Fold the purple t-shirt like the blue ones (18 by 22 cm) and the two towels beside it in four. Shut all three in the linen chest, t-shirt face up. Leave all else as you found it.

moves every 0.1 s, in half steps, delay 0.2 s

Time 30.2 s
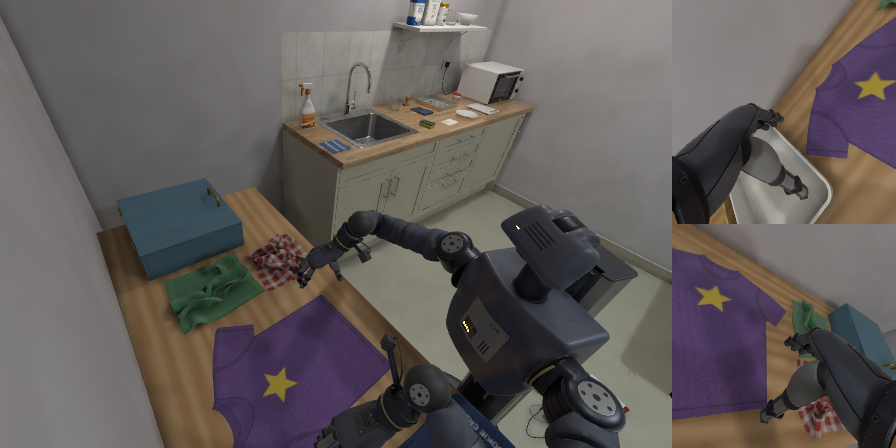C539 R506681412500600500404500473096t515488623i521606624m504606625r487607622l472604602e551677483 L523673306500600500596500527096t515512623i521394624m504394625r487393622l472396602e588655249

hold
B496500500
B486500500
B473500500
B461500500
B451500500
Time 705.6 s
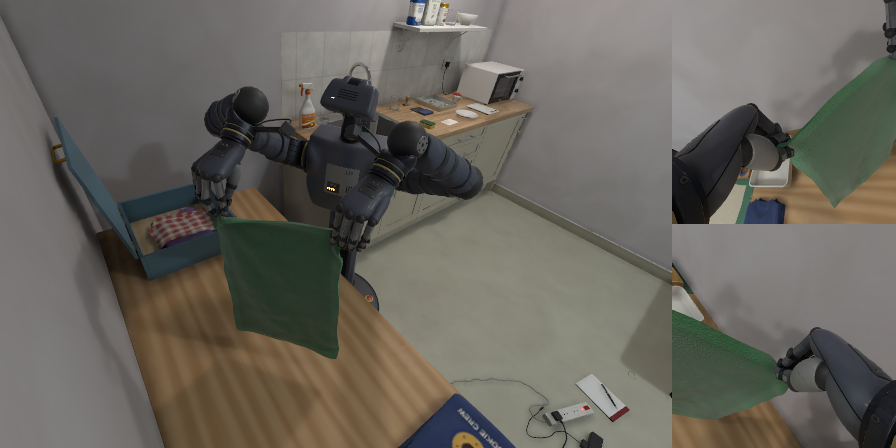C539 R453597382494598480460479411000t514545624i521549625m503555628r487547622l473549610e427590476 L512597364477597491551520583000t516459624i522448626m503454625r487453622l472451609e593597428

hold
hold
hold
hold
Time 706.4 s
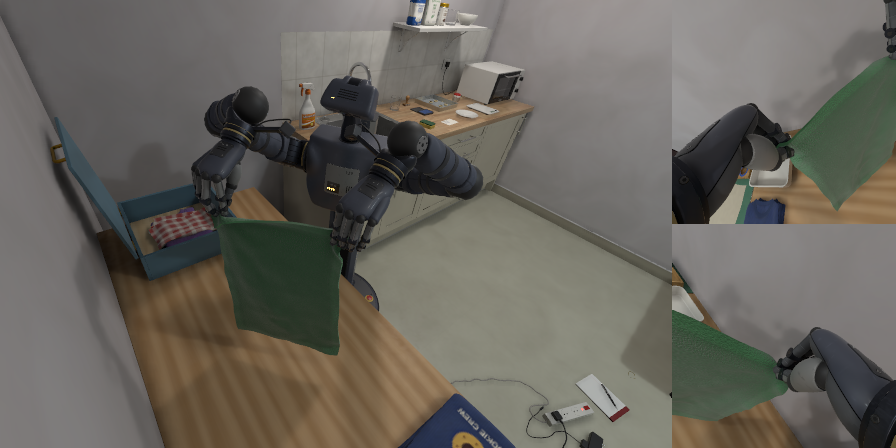C539 R453597382494598480460479411000t514545624i521549625m503555628r487547622l473549610e427590476 L512597364477597491551520583000t516459624i522448626m503454625r487453622l472451609e593597428

hold
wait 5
R496500493 L498500494498500501500
R494500484497500500500 L495502485497500503500
R493504474493500501500 L493504474494500502500
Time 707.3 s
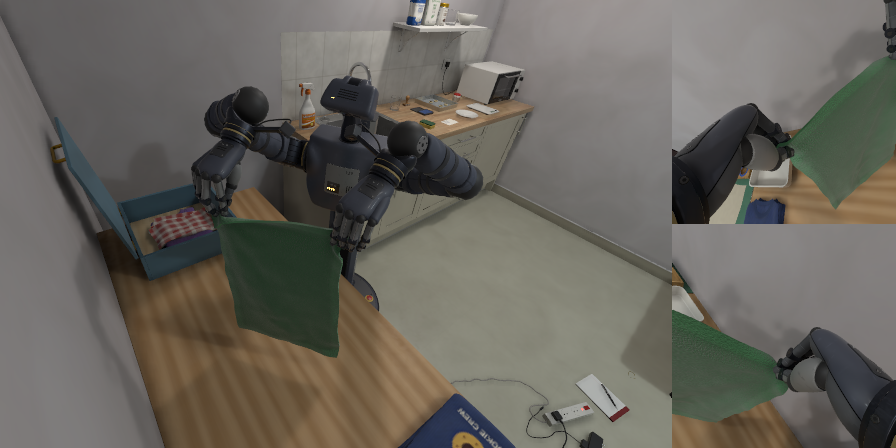C539 R453597382494598480460479411000t514545624i521549625m503555628r487547622l473549610e427590476 L512597364477597491551520583000t516459624i522448626m503454625r487453622l472451609e593597428

R491506468491500502500 L492506467493500501500
R490510467491500502500 L490508467493500501500
R490512467491500502500 L490510467491500502500e489504496
R491512468493500504500 L491512468493500504500
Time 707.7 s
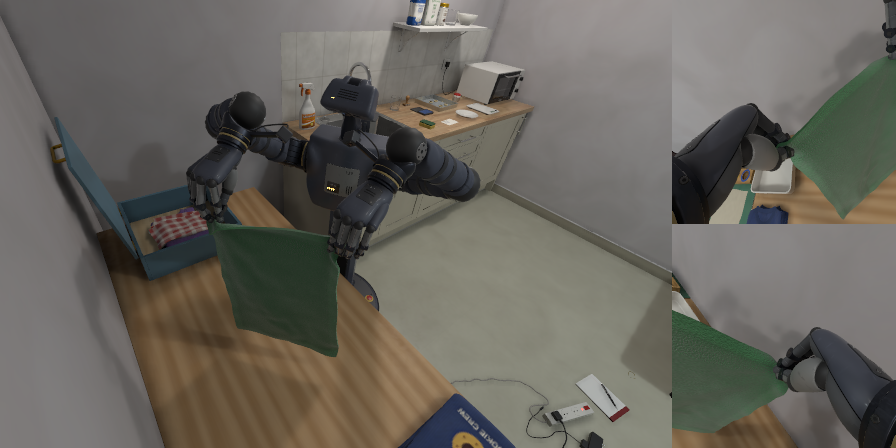C539 R451598375493597475460474412000t514545624i521549625m503555628r487547622l473549610e428592473 L510598358476596487551524582000t516459624i522448626m503454625r487453622l472451609e589598427

R491512468494500502500 L492512470493500504500
R492516470494500502500 L492518470494498502500
R492520472494500502500 L492520472494500502500
R493528482 L494526481496500501500
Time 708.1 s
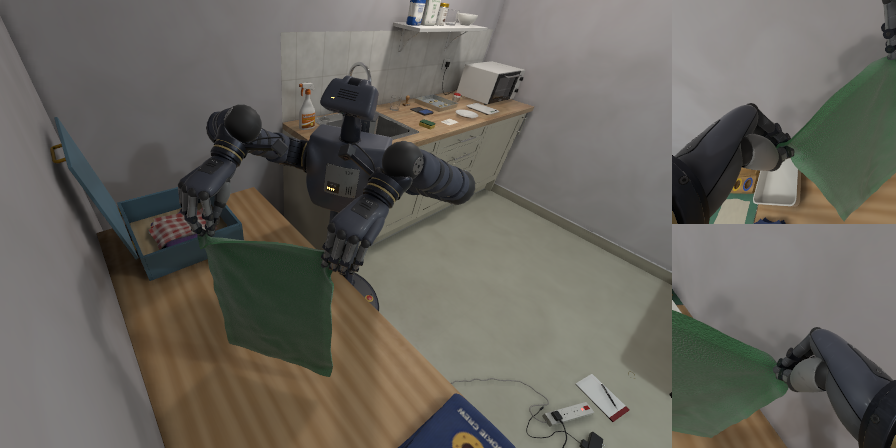C539 R449601368491595470461470413000t514545624i521549625m503555628r487547622l473549610e430595470 L508601351474595482551530581000t516459624i522448626m503454625r487453622l472451609e587600425

R498532494497500500500 L499530493
R501530507499500498500e481506509 L502532506
R504530517502500499500 L504530517502500499500
R507528523504500499500 L507528523504500499500
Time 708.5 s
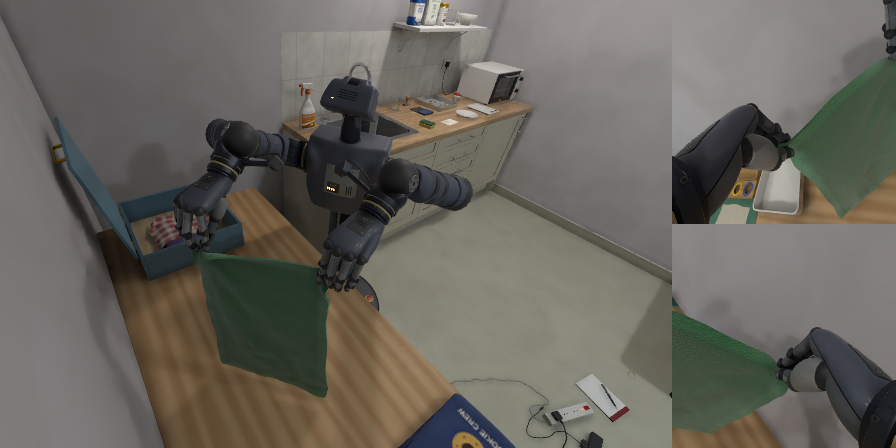C539 R448608364491594468461467414000t514545624i521549625m503555628r487547622l473549610e427598470 L507608347473594480550532580000t516459624i522448626m503454625r487453622l472451609e589604424

R505528524507500499500 L508528525507500499500
R505528524509500498500 L510526523509500498500
R507526526509500498500 L508526525509500498500
R507522526509500498500 L507524526509500498500e520500504
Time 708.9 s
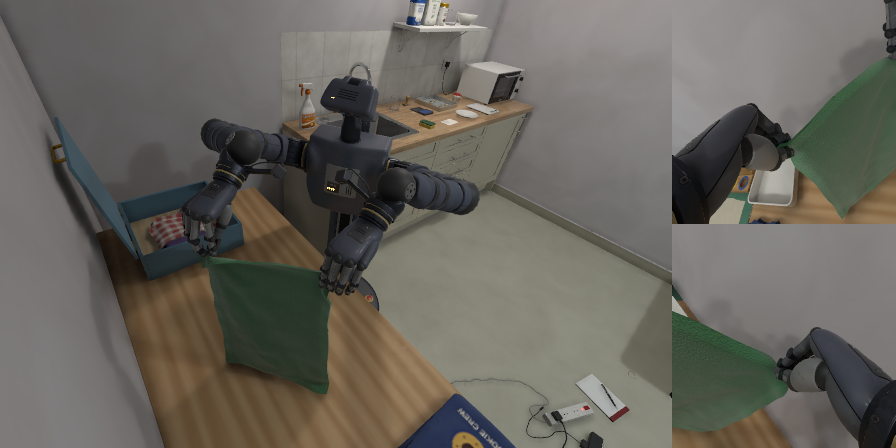C539 R449613369491595471461470413000t514545624i521549625m503555628r487547622l473549610e424599472 L508614352474595482550529581000t516459624i522448626m503454625r487453622l472451609e593606424

R508522528509502498500 L508522528509500498500
R508522528509502498500 L511520528509500498500
R508524528509500498500 L508524528509500498500
R507524526509498498500 L508524525509500498500
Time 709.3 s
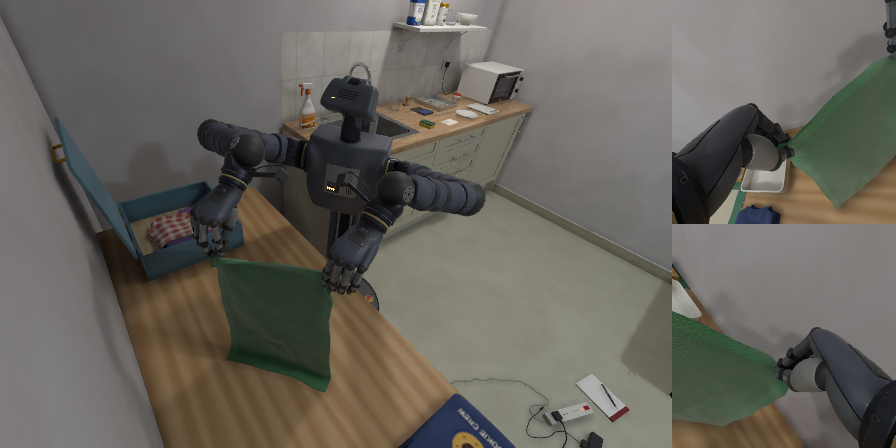C539 R450619375493597477460476412000t514545624i521549625m503555628r487547622l473549610e421600474 L510619357476596488551523583000t516459624i522448626m503454625r487453622l472451609e597607425

R505524524509500498500 L508524525507500496500
R507524526507500496500 L507524526506500498500
R509526526507500496500 L509524526507500499500
R508526528507500499500e491498511 L509526526509502498500
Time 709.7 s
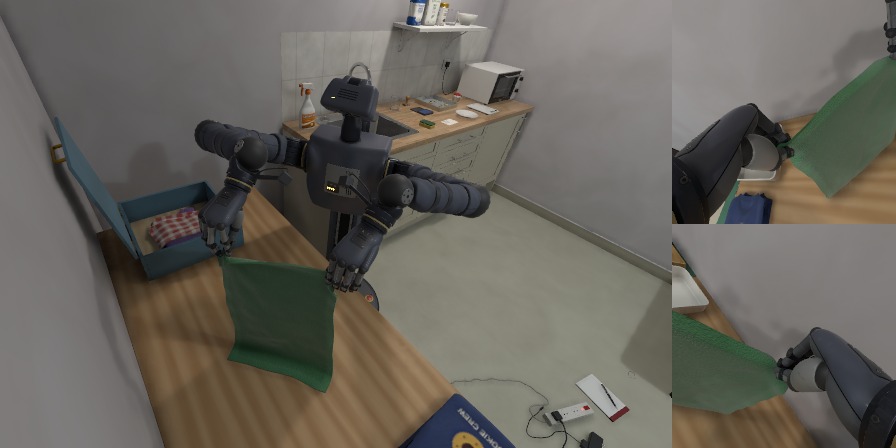C539 R452625381495598483460482410000t514545624i521549625m503555628r487547622l473549610e418601475 L512625363478597494551517584000t516459624i522448626m503454625r487453622l472451609e601608425

R507524526507500499500 L508526525509502498500
R508524525509500498500t509535477i497478488 L507524526506500498500
R508526525507500496500 L507524526506500498500
R507526526506500498500 L507526526509500498500e517500507
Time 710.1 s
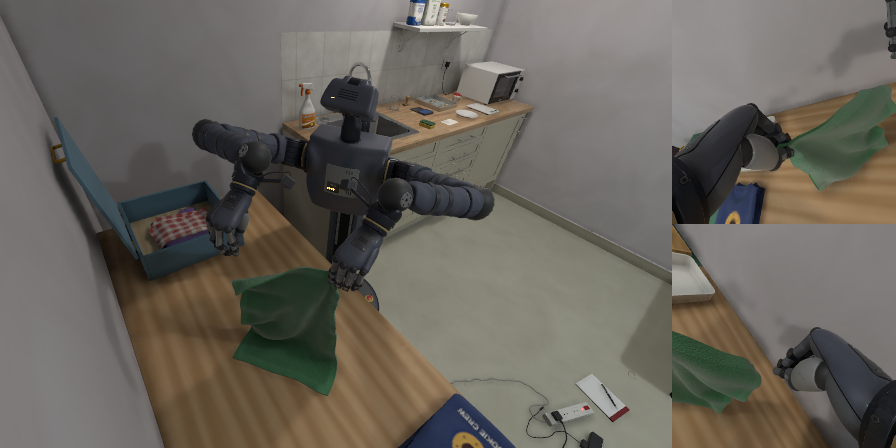C539 R454631387497599489459489409000t512550622i521547625m504552626r487547622l473549610e415602477 L514631370479598500552511585000t516459624i522448626m503454625r487453622l472451609e606611426

R507526526507500499500t503493503i500503501m500498499r500504500l500504500 L507526526509500498500e512500505
R508524525509500498500 L507522526506500498500
R508524525509500498500t503494502 L508524525509500498500
R508524525507500499500t503503498i500498499m500497498 L507524526509500498500
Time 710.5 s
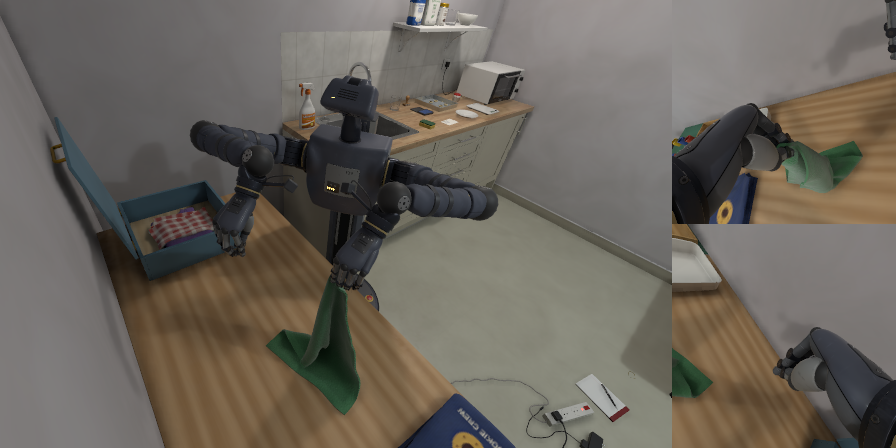C539 R456637393498600494459494409000t512547623i522549625m504552627r487549622l473550609e413604479 L515637376481598505552506585000t516459624i522448626m503454625r487453622l472451609e609612427

R507526526506500498500i500497499 L507526526509500498500
R508526528507500496500t503506497i500496498m500496498 L508524525507500496500
R507524526509500498500t502503499i500498499m501497499 L508524528506500498500
R507524526509500498500t502499500i499500500m501498499 L508526528507500499500
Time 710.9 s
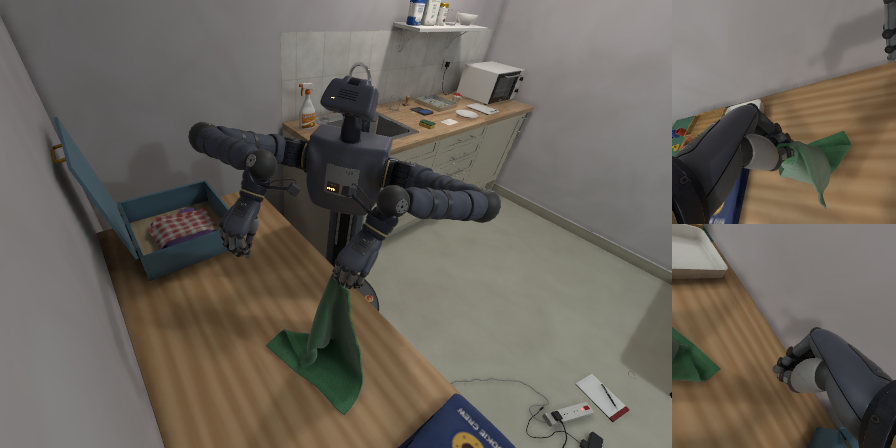C539 R457642398500600499459499409000t512546623i522550625m503552626r487551622l473553610e411605480 L517642381482598511552500586000t516458624i522448626m503454625r487453622l472451609e611613427

R509526526509500498500t502500500i499500500 L508526525509500498500
R508524525507500499500i500499500m500498499 L508524525509500498500
R505524524507500499500 L507524526509500498500
R507526526507500496500e494504505 L507524526507500496500
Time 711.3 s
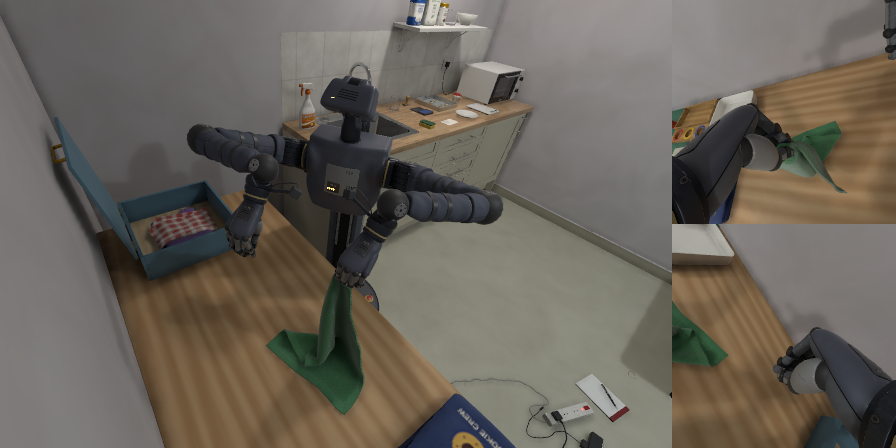C539 R459648404501600505459505409000t512545623i522550626m504552626r487551622l473553610e410607480 L519648387484597516552495586000t516458624i522448626m503454625r487453622l472451609e614615428

R507526526507500496500t501500500i500499500e494504505 L507526526507500496500
R508526525507500499500t501498500i500501500m500499499e494508502 L508526525507500499500
R508528525507500499500e494508502 L508526525507500499500
R508526525507500496500t501500499 L508526525507500499500
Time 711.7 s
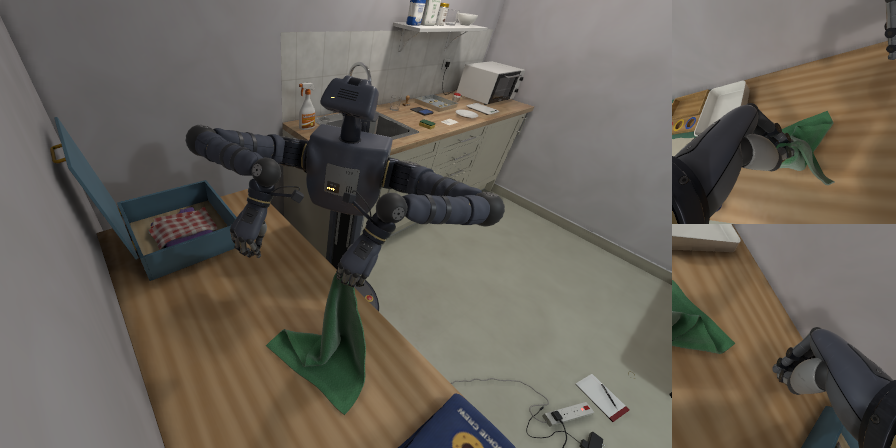C539 R461654411503599511459512410000t512545623i523550626m503552626r487551622l473553610e408609481 L520654394486596522551488585000t516458624i522448626m503454625r487453622l472451609e617618429

R507524526506500498500t501502499i501502500m500499499 L507526526506500498500
R507526526506500498500 L507526526506500498500
R508528525507500499500t501501500 L507526526506500498500e510502505
R507526523507500499500 L507526523506500498500
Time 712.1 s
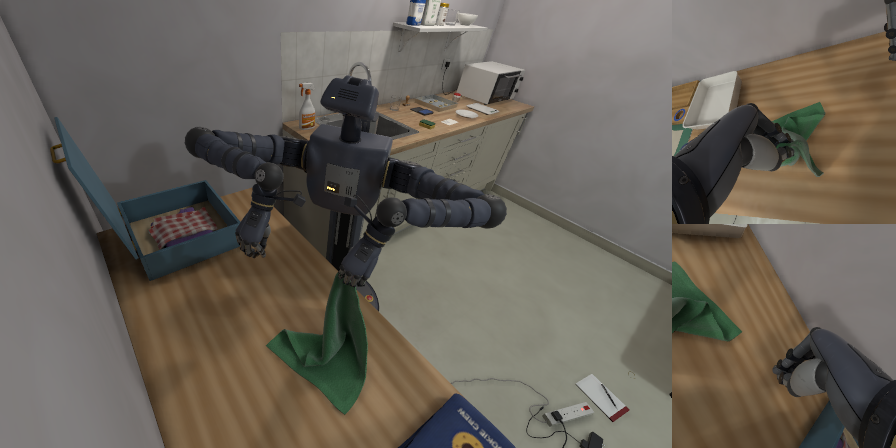C539 R463660417505599516459516410000t512544622i522548625m503552626r487551622l473553610e406611482 L522660400487595527551484584000t516458624i522448626m503454625r487453622l472451609e619620430

R507526523506500498500m501498500 L507526523506500498500
R506524522506498498500 L506526522507500499500
R506520519504500499500 L506520519
R505516515503500500500t501501499 L505514515504500499500
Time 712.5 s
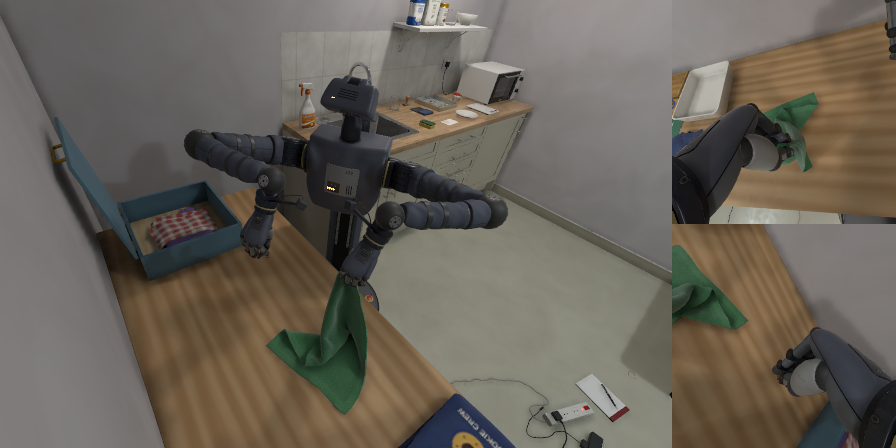C539 R464665422506598520459521411000t512544622i523548625m503552626r487551622l473553610e406613482 L524665405488595530551479584000t516458624i522448626m503454625r487453622l472451609e620621430

R504510510503500500500i501503501 L504510510
R501504504m500499499 L501506504
R498502501
hold
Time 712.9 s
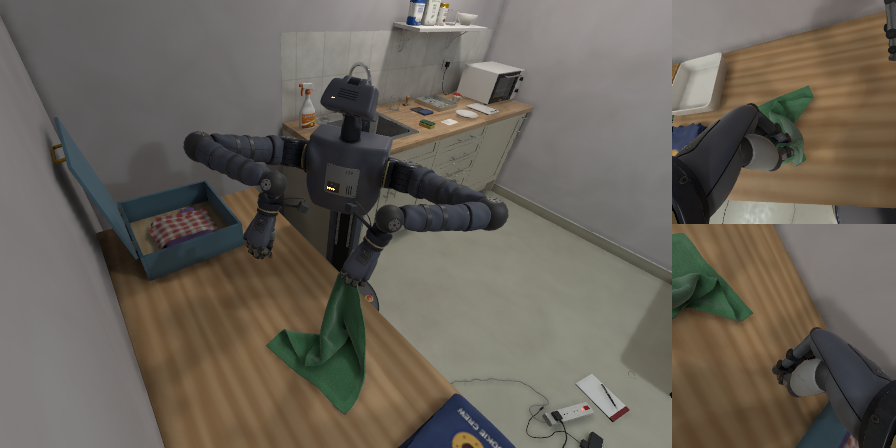C539 R465669425506597523460524412000t512543622i523548625m504551626r487551622l473553610e405614482 L525669408489594533551477583000t516458624i522448626m503454625r487453622l472451609e622622431

hold
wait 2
R496494495497498497500 L498490494497500500500
R492488491493496492500t500495501i501507502m500504500r500505500l499505500 L494480490496500501500
R487484485491494489500t500485502i501516503m499514502r500512500l499511500 L490470485494500502500
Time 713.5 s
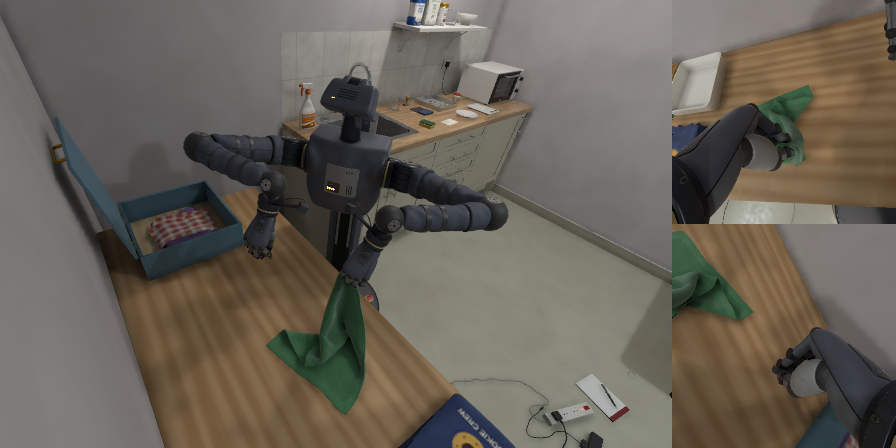C539 R465669425507597523460524411000t512544622i523549625m503551626r487551622l473553610e405614483 L525669408489594533551477583000t516458624i522448626m503454625r487453622l472451609e621622431

R484482482490492488500t500478501i501518501m500516500r500517500l500516500 L487464479493500501500
R483480480488492486500m500514500r501511500l499513500 L488460476493500501500
R484478479488492486500t501490500i499510498r500509500l500508500 L489460478493500504500i496529485
R484478479487492488500t501497501i498507499l501505500 L489460478493500504500e489480499
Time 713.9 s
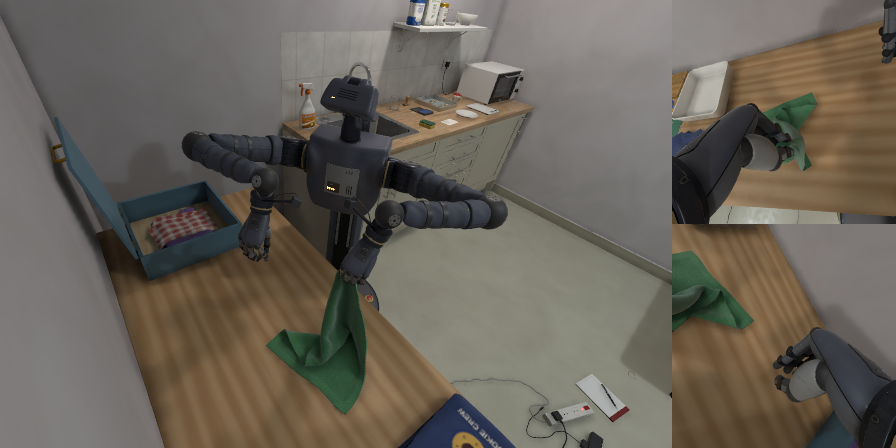C539 R463666422512598518466521408015t512531623i524560628m503563627r487562622l472563610e402616487 L523663404488595529551481584000t516458624i522448626m503454625r487453622l472451609e620620430

R486480481487490488500m501501499e484506527 L489458478491500502500
R486480481488490486500t501501500 L487458479491500502500
R484480479487492485500t501501500 L489458481491500502500
R487482479487492485500t501501500 L489460481491500502500
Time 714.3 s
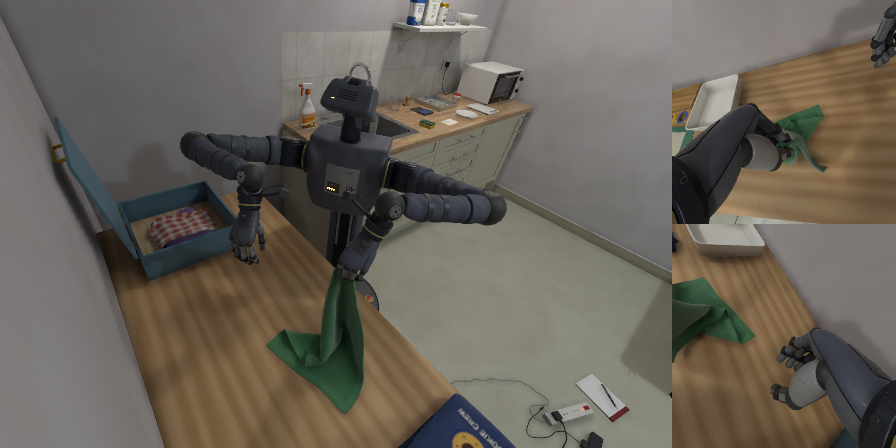C539 R459661416522597509475514404033t513522624i522571626m504570626r487570622l473572610e397619494 L520653398486596523551488585000t516458624i522448626m503454625r487453622l472451609e616615429

R489480481488492486500t501501501i499499499 L489458481491500502500
R489480481488492486500 L487456482491500502500
R490482479487492488500 L487458482491500502500
R490482479487492488500 L487458485491500502500
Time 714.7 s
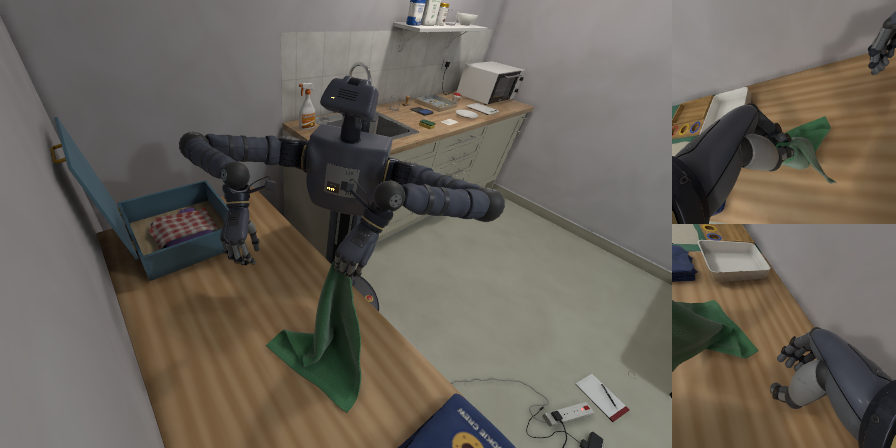C539 R457657412531595502482509402032t514523624i522571626m504570625r487571622l473572610e395621497 L517645394484597517552493585000t516458624i522448626m503454625r487453622l472451609e614613429

R491482481488492486500 L487456485493500504500
R491484481493492485500 L487456485493500504500e484478500
R494484481498490486500 L487458485494500502500
R493482480500492487500 L487458485493500501500
